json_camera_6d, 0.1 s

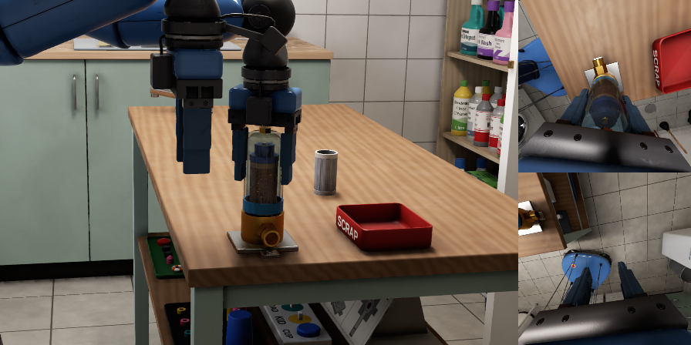R -74 -18 966, -3 97 24, 21 24 -95, 48. L 6 1 1235, -3 97 24, 97 9 -23, 57. Base. Camera 408, 3 -97 -24
{"right": {"position": [-0.074, -0.018, 0.966], "rotation": [0.977, -0.025, 0.214, 0.214, 0.242, -0.946], "gripper": 0.048}, "left": {"position": [0.006, 0.001, 1.235], "rotation": [0.246, -0.230, 0.941, 0.969, 0.085, -0.233], "gripper": 0.057}, "base": [0.000, 0.000, 0.000]}

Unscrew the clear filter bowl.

{"right": {"position": [-0.075, -0.018, 0.966], "rotation": [0.977, -0.026, 0.214, 0.214, 0.242, -0.947], "gripper": 0.048}, "left": {"position": [0.005, 0.000, 1.237], "rotation": [-0.229, -0.243, 0.943, 0.973, -0.030, 0.229], "gripper": 0.044}, "base": [0.000, 0.000, 0.000]}
